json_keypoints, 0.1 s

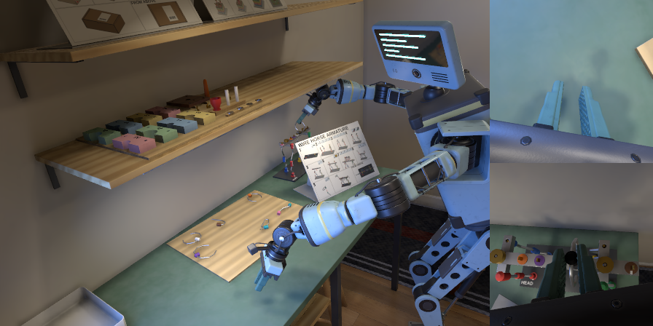R 673 -482 276, 64 -7 -77, -10 -100 1, 15. L 644 574 74, 47 16 -87, 34 -94 1, 21. Base. Camera 315 1460 916, 31 -86 -40, -95 -29 -12
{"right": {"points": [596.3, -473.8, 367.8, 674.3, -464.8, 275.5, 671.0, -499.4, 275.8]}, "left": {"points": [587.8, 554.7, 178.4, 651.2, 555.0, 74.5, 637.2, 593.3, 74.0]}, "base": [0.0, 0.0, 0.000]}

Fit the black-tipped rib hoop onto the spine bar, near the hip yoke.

{"right": {"points": [597.1, -472.6, 358.6, 674.7, -470.8, 266.6, 672.6, -491.0, 266.7]}, "left": {"points": [587.7, 554.6, 178.3, 651.1, 555.0, 74.4, 637.1, 593.3, 74.1]}}
